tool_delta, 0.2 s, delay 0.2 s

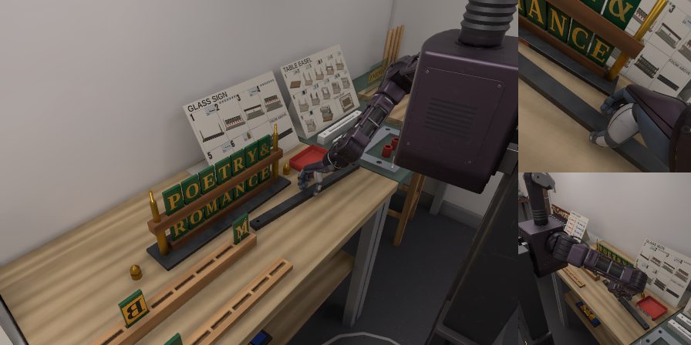R 150 707 904, -14 98 -15, -71 0 70, 40, tips 13 13 105, 18 65 105, 3 66 105, -10 66 102, -23 68 92. Base. Camera 729, -1 58 82, 100 1 0

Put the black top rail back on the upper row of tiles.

R498500508500500500494t500505500i500495500m500495500r500495500l500494500
